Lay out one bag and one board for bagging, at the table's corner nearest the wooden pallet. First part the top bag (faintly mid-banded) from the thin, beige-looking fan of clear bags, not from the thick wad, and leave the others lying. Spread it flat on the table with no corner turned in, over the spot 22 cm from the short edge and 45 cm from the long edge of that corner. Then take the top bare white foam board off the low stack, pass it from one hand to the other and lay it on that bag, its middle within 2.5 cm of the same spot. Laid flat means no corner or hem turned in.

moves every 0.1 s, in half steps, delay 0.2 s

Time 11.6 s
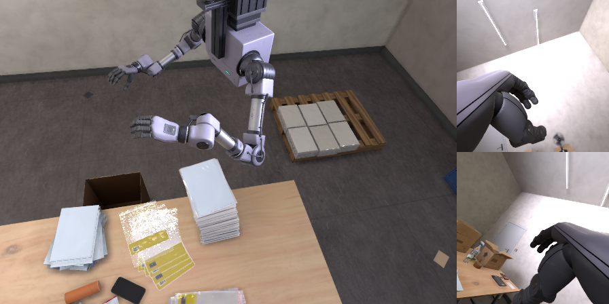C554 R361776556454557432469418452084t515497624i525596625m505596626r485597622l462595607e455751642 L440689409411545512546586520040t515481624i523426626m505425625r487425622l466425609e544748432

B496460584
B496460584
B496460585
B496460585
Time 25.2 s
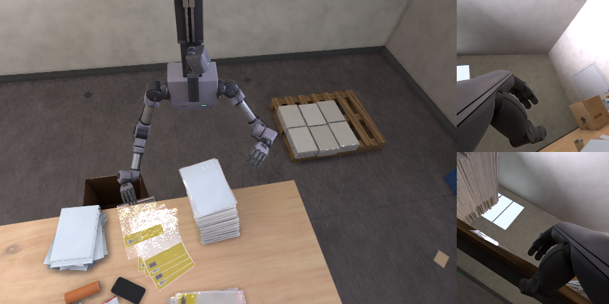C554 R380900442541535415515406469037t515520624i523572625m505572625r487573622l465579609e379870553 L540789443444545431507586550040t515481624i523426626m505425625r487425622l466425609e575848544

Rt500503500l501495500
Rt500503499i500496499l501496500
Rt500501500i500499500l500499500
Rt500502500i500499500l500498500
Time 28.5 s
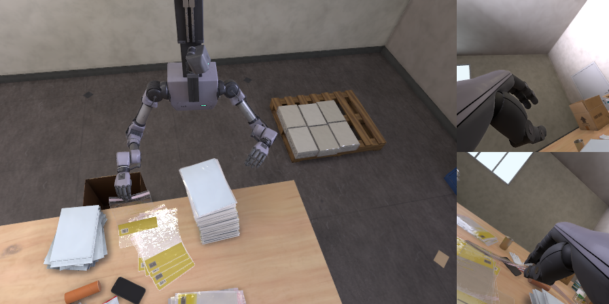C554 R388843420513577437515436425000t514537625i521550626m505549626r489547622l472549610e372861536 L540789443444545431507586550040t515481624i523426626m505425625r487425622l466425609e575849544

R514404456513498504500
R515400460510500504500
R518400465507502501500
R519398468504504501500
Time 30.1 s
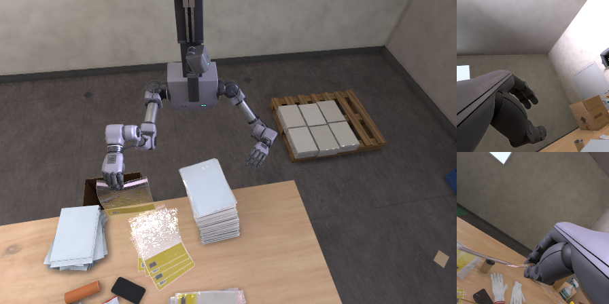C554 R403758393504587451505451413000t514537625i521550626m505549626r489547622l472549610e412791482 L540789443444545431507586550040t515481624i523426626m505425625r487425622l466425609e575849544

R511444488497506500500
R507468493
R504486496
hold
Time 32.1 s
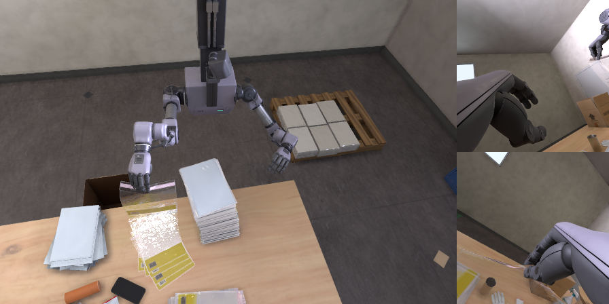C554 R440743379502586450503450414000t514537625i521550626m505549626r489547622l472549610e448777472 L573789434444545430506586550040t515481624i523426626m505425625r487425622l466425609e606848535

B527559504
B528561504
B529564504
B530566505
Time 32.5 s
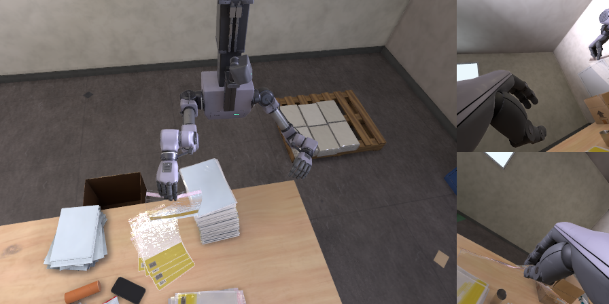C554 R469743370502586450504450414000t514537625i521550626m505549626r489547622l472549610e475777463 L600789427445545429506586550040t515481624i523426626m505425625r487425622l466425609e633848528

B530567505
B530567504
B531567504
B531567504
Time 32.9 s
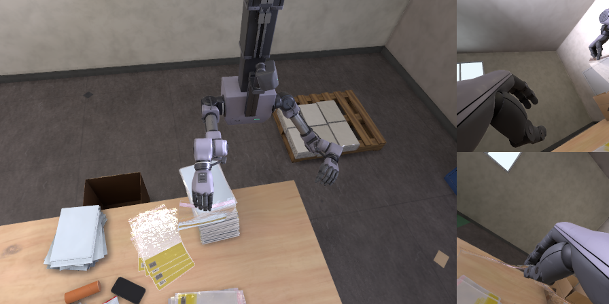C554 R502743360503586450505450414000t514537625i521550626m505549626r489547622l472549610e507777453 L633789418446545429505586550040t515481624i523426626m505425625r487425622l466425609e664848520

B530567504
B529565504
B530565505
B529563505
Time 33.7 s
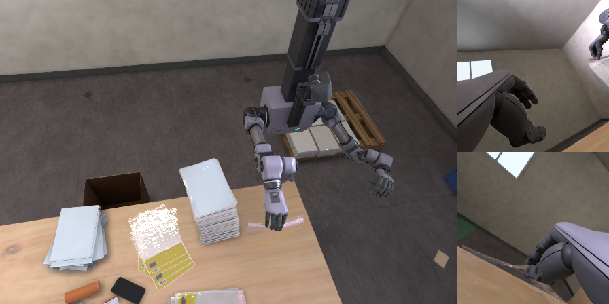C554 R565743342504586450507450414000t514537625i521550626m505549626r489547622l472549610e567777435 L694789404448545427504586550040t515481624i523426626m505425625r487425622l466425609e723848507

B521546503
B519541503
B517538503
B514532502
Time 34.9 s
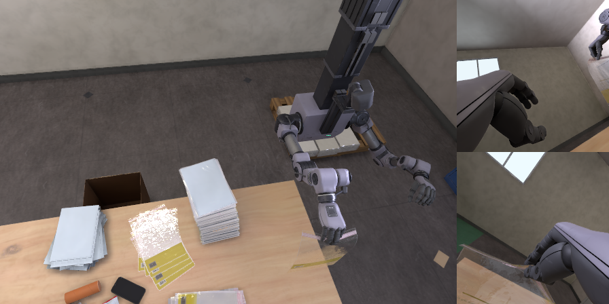C554 R605743332505586450508450414000t514537625i521550626m505549626r489547622l472549610e606777425 L734789396449545426503586550040t515481624i523426626m505425625r487425622l466425609e761848499

hold
hold
hold
hold
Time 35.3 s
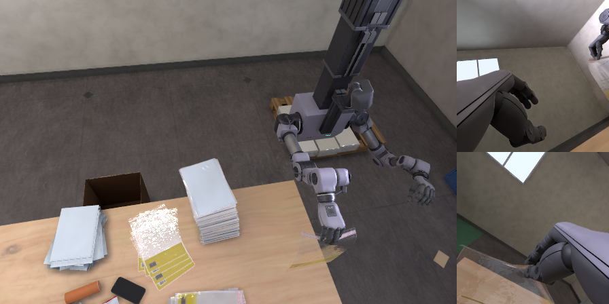C554 R605743332505586450508450414000t514537625i521550626m505549626r489547622l472549610e606777425 L734789396449545426503586550040t515481624i523426626m505425625r487425622l466425609e761848499

hold
hold
hold
R501524482504500501500
R501548463507500501500
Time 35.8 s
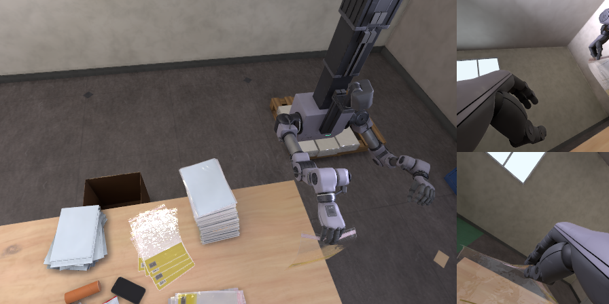C554 R605743332505586450508450414000t514537625i521550626m505549626r489547622l472549610e606777425 L734789396449545426503586550040t515481624i523426626m505425625r487425622l466425609e761848499

R504570449507500501500
R502582442507500501500
R503592438
R503592438499500501500
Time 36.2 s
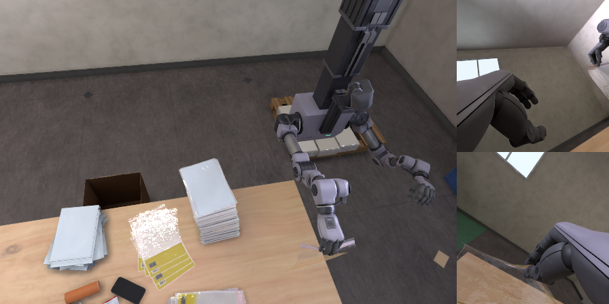C554 R606757322504589455509455411000t514537625i521550626m505549626r489547622l472549610e606777425 L734789396449545426503586550040t515481624i523426626m505425625r487425622l466425609e761848499

R503594438493500499500
R502590439489500498500
R502594439484500496500
R502594442477500495500
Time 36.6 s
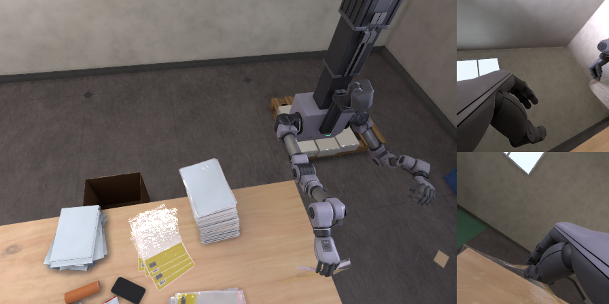C554 R606776309505588452509452413000t514537625i521550626m505549626r489547622l472549610e605782425 L734789396449545426503586550040t515481624i523426626m505425625r487425622l466425609e761848499

R501600452474500495500
R501602463474500495500
R499604486480500498500
R498596514
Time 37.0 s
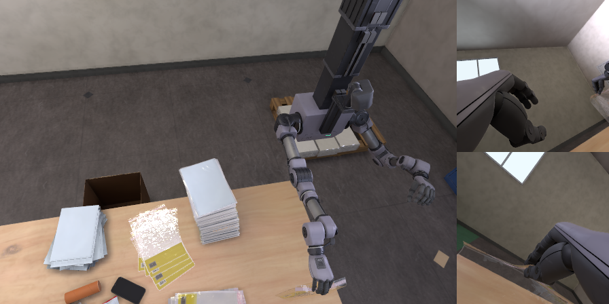C554 R607797298508579439507438422000t514537625i521550626m505549626r489547622l472549610e604794424 L734789396449545426503586550040t515481624i523426626m505425625r487425622l466425609e761848499

R496578545499502501500
R494554571503502503500
R494540589504502504500
R493532602504502504500
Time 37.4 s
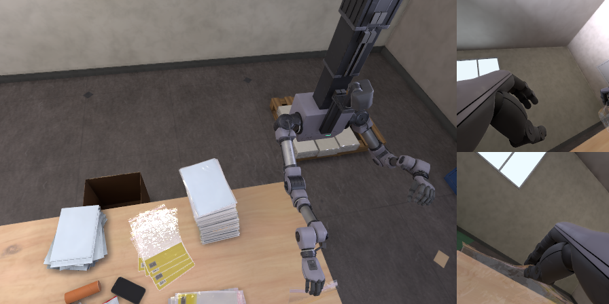C554 R606814306506577436507436424000t514537625i521550626m505549626r489547622l472549610e603822430 L734789396449545426503586550040t515481624i523426626m505425625r487425622l466425609e761848499

R494528606501502501500
R493528608499502499500
R492536607499502499500
R491544601496502499500
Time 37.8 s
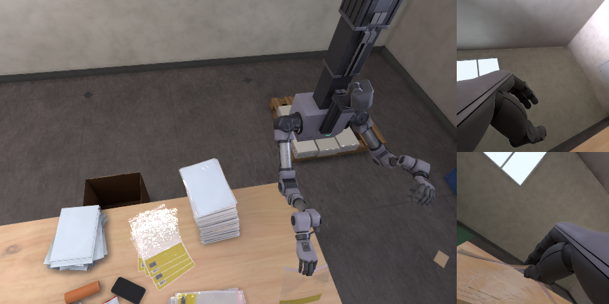C554 R604820328504577436506436424000t514537625i521550626m505549626r489547622l472549610e602846444 L734789396449545426503586550040t515481624i523426626m505425625r487425622l466425609e761848499

R494554595496502499500
R494562592496502499500
R494568589494502497500
R492574585494502497500
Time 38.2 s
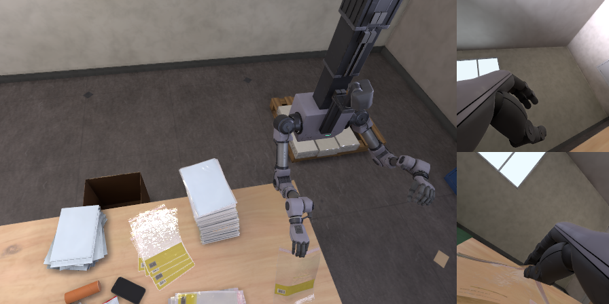C554 R602831349504574433504433426000t514537625i521550626m505549626r489547622l472549610e600862462 L734789396449545426503586550040t515481624i523426626m505425625r487425622l466425609e761848499

R493576578494502497500
R495580577494502497500
R495582577494502497500
R493584575496500499500
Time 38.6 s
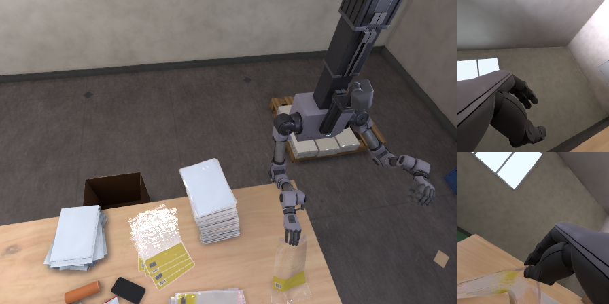C554 R601847367504571429502429429000t514537625i521550626m505549626r489547622l472549610e598874486 L734789396449545426503586550040t515481624i523426626m505425625r487425622l466425609e761848499

R493582572496500499500
R494582571497498500500
R496580570499496501500
R494578568500494503500
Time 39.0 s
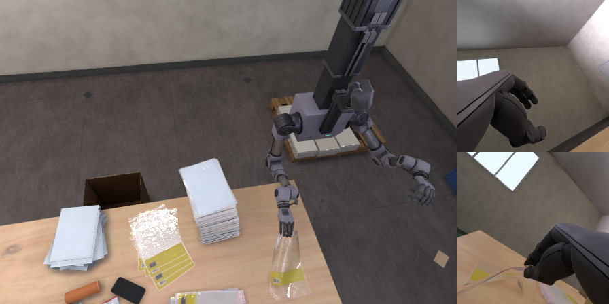C554 R599865383504568427501427432000t514537625i521550626m505549626r489547622l472549610e595877510 L734789396449545426503586550040t515481624i523426626m505425625r487425622l466425609e761848499

R494568560503494503500
R495548544504496501500
R497534530
R498524523501498501500
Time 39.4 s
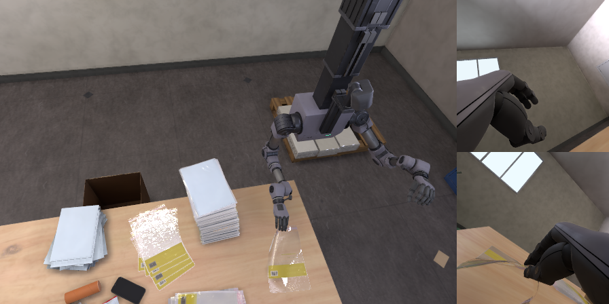C554 R598879396506569428505428431000t514537625i521550626m505549626r489547622l472549610e591875526 L734789396449545426503586550040t515481624i523426626m505425625r487425622l466425609e761848499

R498518517
R499510510500498500500
R500504503
R500502500
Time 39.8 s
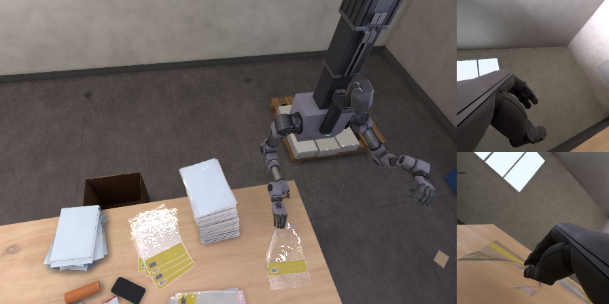C554 R598883399506570428506428431000t514537625i521550626m505549626r489547622l472549610e589874530 L734789396449545426503586550040t515481624i523426626m505425625r487425622l466425609e761848499

hold
hold
hold
hold
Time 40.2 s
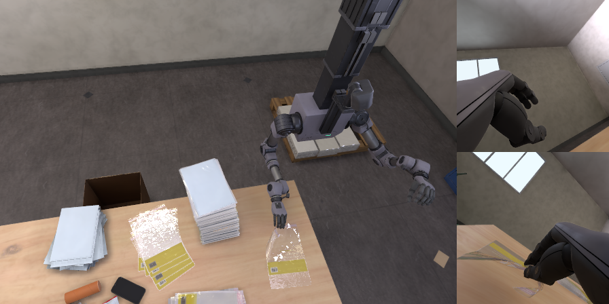C554 R598883399506569428506428431000t514537625i521550626m505549626r489547622l472549610e589874530 L734789396449545426503586550040t515481624i523426626m505425625r487425622l466425609e761848499

hold
hold
hold
hold
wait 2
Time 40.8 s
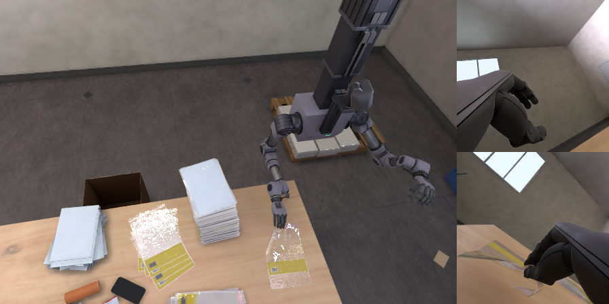C554 R598883399506570428506428431000t514537625i521550626m505549626r489547622l472549610e589874530 L734789396449545426503586550040t515481624i523426626m505425625r487425622l466425609e761848499

hold
hold
hold
hold
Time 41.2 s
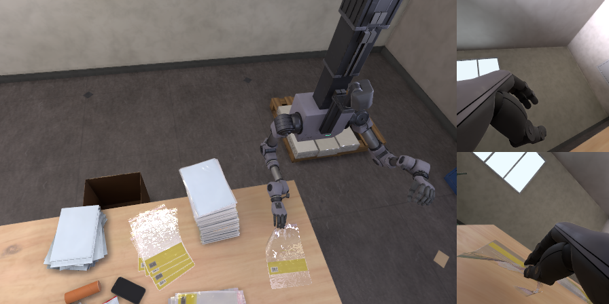C554 R598883399506570428506428431000t514537625i521550626m505549626r489547622l472549610e589874530 L734789396449545426503586550040t515481624i523426626m505425625r487425622l466425609e761848499

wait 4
R504496498497498506500
R513488495498496511500
R522478491496496513500
R531472487493494513500
R531470485495488517500
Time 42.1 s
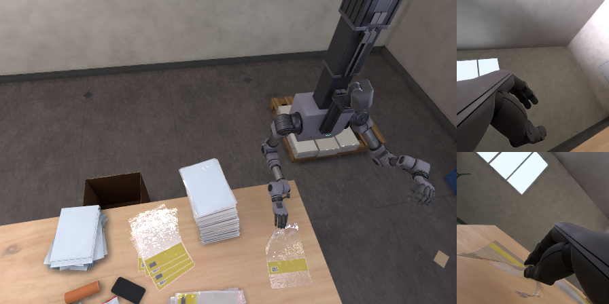C554 R600881398503568427512427432000t514537625i521550626m505549626r489547622l472549610e594875529 L734789396449545426503586550040t515481624i523426626m505425625r487425622l466425609e761848499

R528472485498482520500
R523474486501476523500
R519478491500474524500
R517482494498474523500
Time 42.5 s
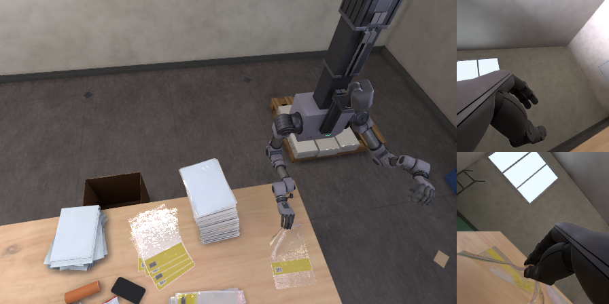C554 R606875395503567426530429436000t514537625i521550626m505549626r489547622l472549610e597876525 L734789396449545426503586550040t515481624i523426626m505425625r487425622l466425609e761848499

R514486494497474521500
R514486494497474521500
R514484494495474523500
R515486495495474520500
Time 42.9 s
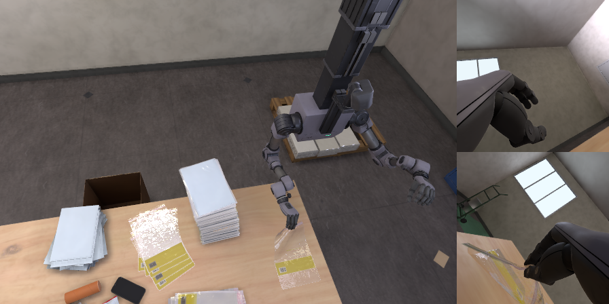C554 R610871394506566425553435446000t514537625i521550626m505549626r489547622l472549610e590876519 L734789396449545426503586550040t515481624i523426626m505425625r487425622l466425609e761848499

R514486494495476517500
R510490495496484510500
R506494497497490506500
hold
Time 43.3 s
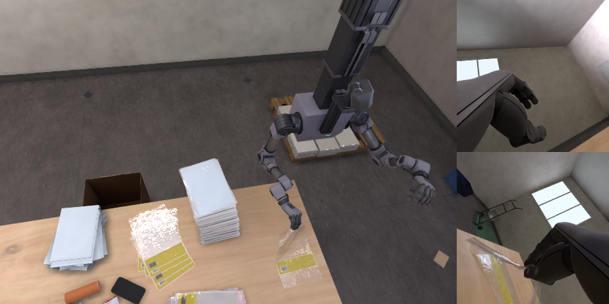C554 R613868393510564424569441458000t514537625i521550626m505549626r489547622l472549610e583876514 L734789396449545426503586550040t515481624i523426626m505425625r487425622l466425609e761848499

hold
hold
hold
hold
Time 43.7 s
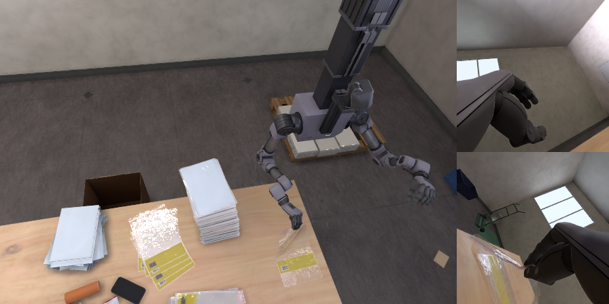C554 R614868393510564424571441460000t514537625i521550626m505549626r489547622l472549610e582876513 L734789396449545426503586550040t515481624i523426626m505425625r487425622l466425609e761848499

hold
hold
hold
hold
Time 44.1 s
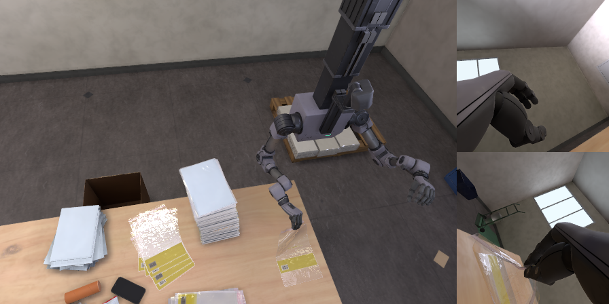C554 R613868393510564424570441460000t514537625i521550626m505549626r489547622l472549610e582876514 L734789396449545426503586550040t515481624i523426626m505425625r487425622l466425609e761848499

hold
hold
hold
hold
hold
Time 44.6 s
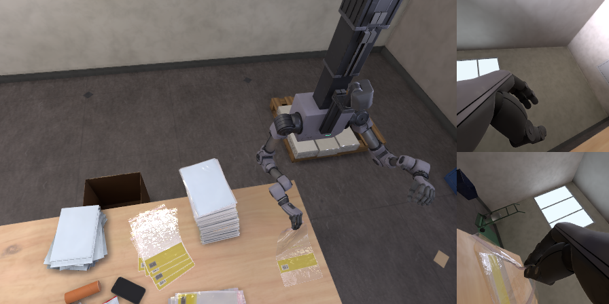C554 R613868393510564424570441460000t514537625i521550626m505549626r489547622l472549610e582876514 L734789396449545426503586550040t515481624i523426626m505425625r487425622l466425609e761848499

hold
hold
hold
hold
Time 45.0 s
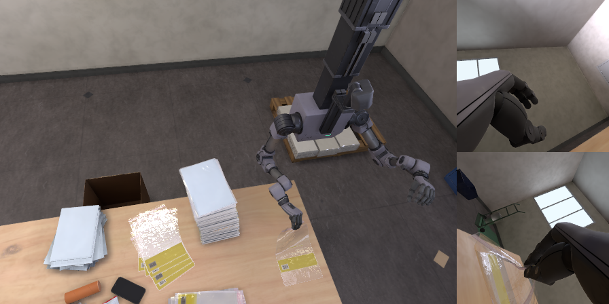C554 R613868393510564424570441460000t514537625i521550626m505549626r489547622l472549610e582876514 L734789396449545426503586550040t515481624i523426626m505425625r487425622l466425609e761848499

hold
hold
R494500503
R487500505501502501500
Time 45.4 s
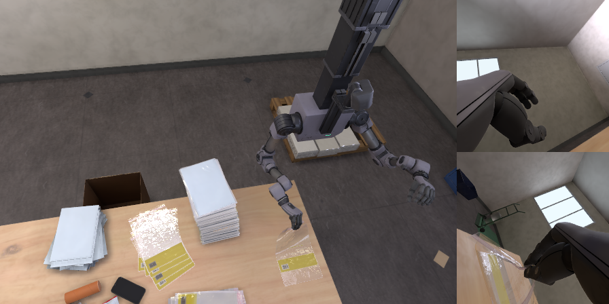C554 R613868393510564424570441460000t514537625i521550626m505549626r489547622l472549610e582876514 L734789396449545426503586550040t515481624i523426626m505425625r487425622l466425609e761848499

R475502510
R462502514504504501500
R450502519506506503500
R444502522506506503500
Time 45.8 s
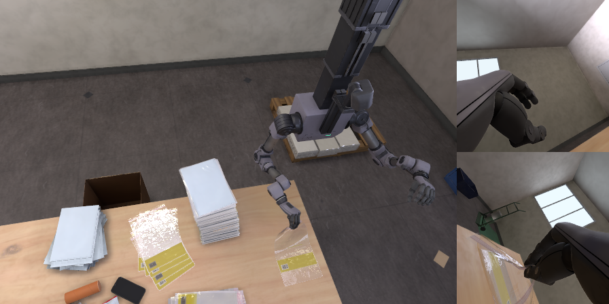C554 R608868395509565425570443458000t514537625i521550626m505549626r489547622l472549610e574874516 L734789396449545426503586550040t515481624i523426626m505425625r487425622l466425609e761848499

R440504524504506504500
R441506522504506504500
R444506522506506503500
R448506521504506501500
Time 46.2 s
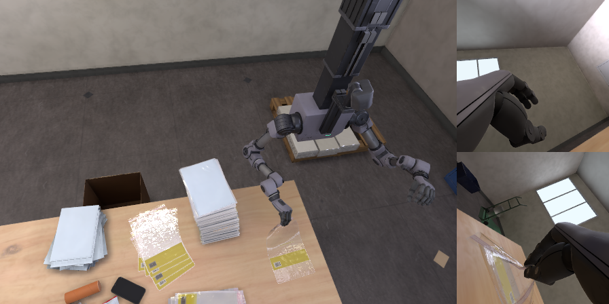C554 R596869399504569427570446453000t514537625i521550626m505549626r489547622l472549610e554866521 L734789396449545426503586550040t515481624i523426626m505425625r487425622l466425609e761848499

R454510517503506503500
R461514516503506503500
R469514513503504503500
R478512509504502501500
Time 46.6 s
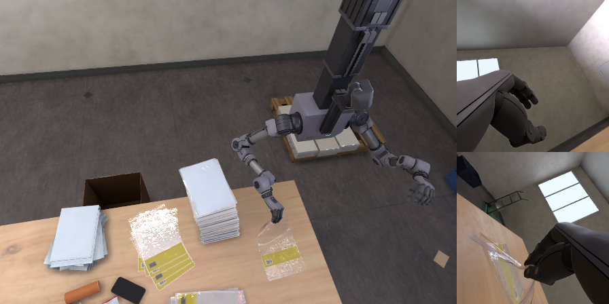C554 R586871403500571429568449448000t514537625i521550626m505549626r489547622l472549610e539855524 L734789396449545426503586550040t515481624i523426626m505425625r487425622l466425609e761848499

R485508505503502500500
R489506503501502501500
hold
hold
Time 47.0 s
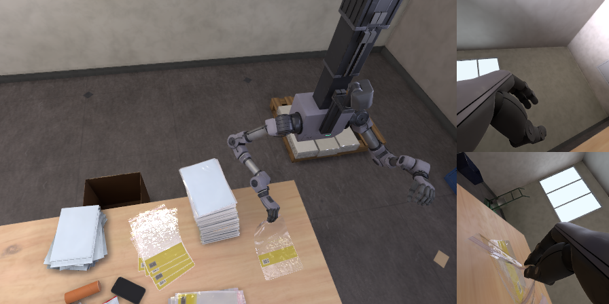C554 R582873405498572431568450446000t514537625i521550626m505549626r489547622l472549610e533849525 L734789396449545426503586550040t515481624i523426626m505425625r487425622l466425609e761848499

hold
hold
R500502500
R500506500
R503512500500502497500
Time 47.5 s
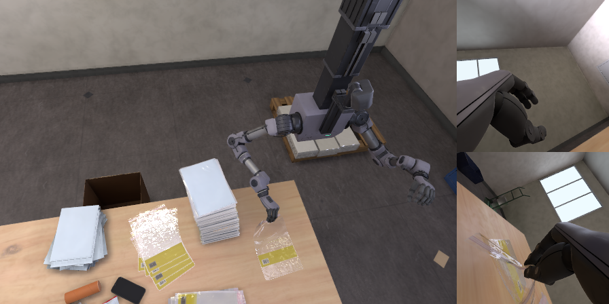C554 R581873405498572431568451446000t514537625i521550626m505549626r489547622l472549610e533850525 L734789396449545426503586550040t515481624i523426626m505425625r487425622l466425609e761848499

R504518498500502494500
R508522497500504494500
R510522495501504493500
R514522494501506490500
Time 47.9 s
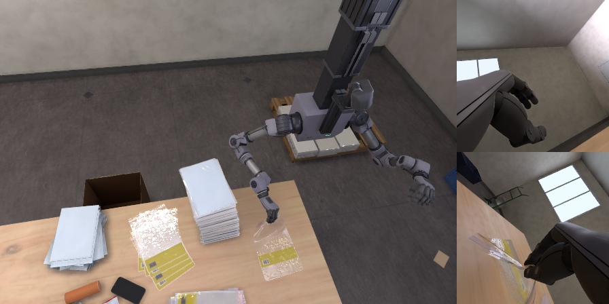C554 R582877405499572431566448445000t514537625i521550626m505549626r489547622l472549610e539854527 L734789396449545426503586550040t515481624i523426626m505425625r487425622l466425609e761848499

R517520494501506490500
R520518494501508487500
R521518492502510486500
R521516492502512483500
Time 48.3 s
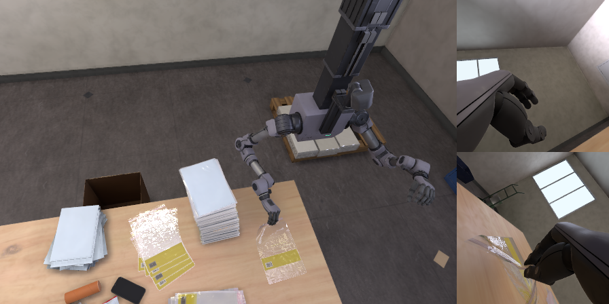C554 R586881403501573431559444442000t514537625i521550626m505549626r489547622l472549610e550862528 L734789396449545426503586550040t515481624i523426626m505425625r487425622l466425609e761848499

R520516494502514480500
R518516495503516479500
R518514495503518479500
R515512495503516479500
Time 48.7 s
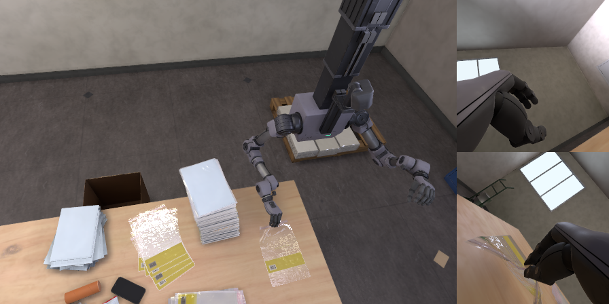C554 R590885402505574433544438435000t514537625i521550626m505549626r489547622l472549610e563869529 L734789396449545426503586550040t515481624i523426626m505425625r487425622l466425609e761848499

R515510495503514481500
R508508497501510487500
R504506498501506493500
hold
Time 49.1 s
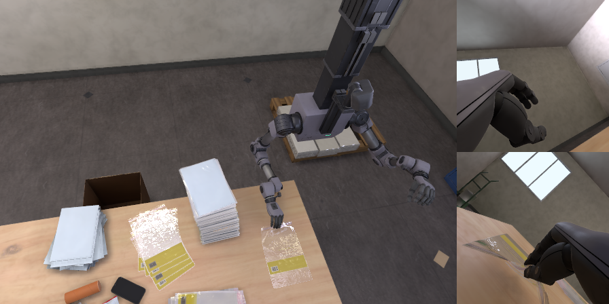C554 R594887401508574433528434430000t514537625i521550626m505549626r489547622l472549610e574872530 L734789396449545426503586550040t515481624i523426626m505425625r487425622l466425609e761848499

R500500500
hold
hold
R500502500501502499500
R500504497503504497500
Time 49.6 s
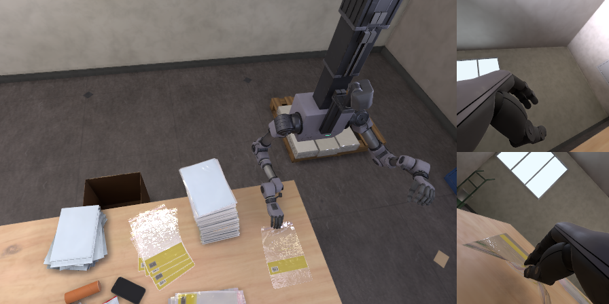C554 R594888401508574434527434430000t514537625i521550626m505549626r489547622l472549610e574872530 L734789396449545426503586550040t515481624i523426626m505425625r487425622l466425609e761848499

R501510496504504496500
R503512494505506491500
R501512496505506491500t501506498i500498499m500501499r500503500l499503500
R500512497507506493500i500499499l499504500
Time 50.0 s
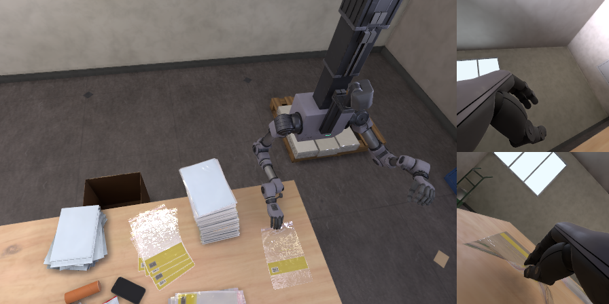C554 R594889400509576436522436427000t514537625i521550626m505549626r489547622l472549610e576873529 L734789396449545426503586550040t515481624i523426626m505425625r487425622l466425609e761848499

R500508500504504496500t501501499i501507501m500505499r499506499l499507500
R500504503t501498499i501505499m500509500r499509500l498508500
R499502504501502499500t501494499i501511499m500511500r499507499l498511500
R497500506t501490499i501515499m500512500r499509500l498512500
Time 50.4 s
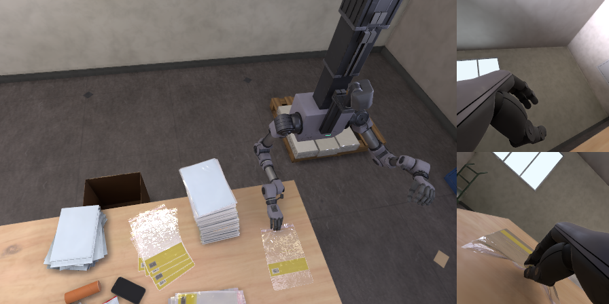C554 R594891400510578438518437424001t515537625i521552626m505554625r489553621l470555609e578873529 L734789396449545426503586550040t515481624i523426626m505425625r487425622l466425609e761848499

R498500509500500500500t500489500i502516500m500511500r499508500l498508500
R498498514i501510501r499509501l498507500
R497496521r499508501
R494494527
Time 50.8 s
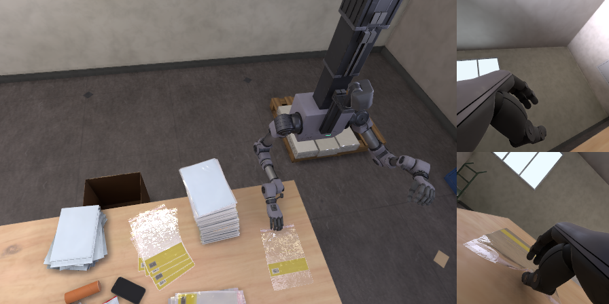C554 R594891402510578438517437424027t515526624i522568625m505568625r488564621l468567609e577873531 L734789396449545426503586550040t515481624i523426626m505425625r487425622l466425609e761848499

R494484527r500503500
R495472526l500501500
R497454519
R498438514t500499500i500501500m500502500r500502500l500502500
